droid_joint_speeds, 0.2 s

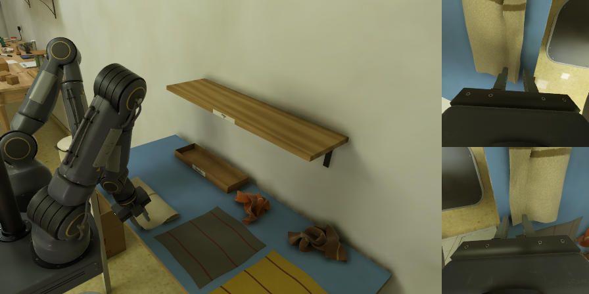R joints -22 33 -3 147 -118 27 45, 309 -135 28, 34 0 -94, 94 0 34, 28. L joints -10 38 20 143 -105 39 36, 316 99 28, 34 0 -94, -94 0 -34, 32. Torso joints 523. Base. Camera -74 -911 784, 60 64 -48, 75 -66 6

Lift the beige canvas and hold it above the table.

[-0.46, -0.41, -0.32, 0.01, 1.16, -0.30, -1.06, 0.75, -0.12, -0.42, 0.11, 0.01, 0.87, -0.13, -0.67, 0.71, -0.001, 0.000, 0.000, 0.00]
